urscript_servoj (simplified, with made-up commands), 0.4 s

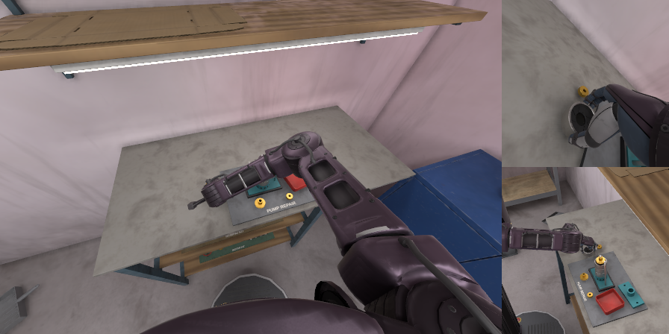R joints 78 5 -119 94 32 -66 105, 465 91 929, 0 0 -100, 98 18 0, 50, tips 13 9 105, 20 72 105, 5 71 105, -8 35 47, -18 36 42. Torso joints 807. Base. Head -7 52. Camera 126 -10 1522, 62 -8 -78, -12 -99 0
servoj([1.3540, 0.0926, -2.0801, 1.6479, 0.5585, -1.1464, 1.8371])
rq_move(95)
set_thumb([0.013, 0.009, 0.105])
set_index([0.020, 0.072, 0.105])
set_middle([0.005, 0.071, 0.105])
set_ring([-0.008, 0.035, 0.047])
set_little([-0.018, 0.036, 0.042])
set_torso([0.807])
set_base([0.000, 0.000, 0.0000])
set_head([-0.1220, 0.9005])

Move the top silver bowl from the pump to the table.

servoj([1.3550, 0.0938, -2.0814, 1.6501, 0.5581, -1.1455, 1.8384])
rq_move(63)
set_thumb([0.012, 0.003, 0.105])
set_index([0.021, 0.078, 0.105])
set_middle([0.005, 0.077, 0.105])
set_ring([-0.008, 0.034, 0.047])
set_base([0.000, 0.000, -0.0002])
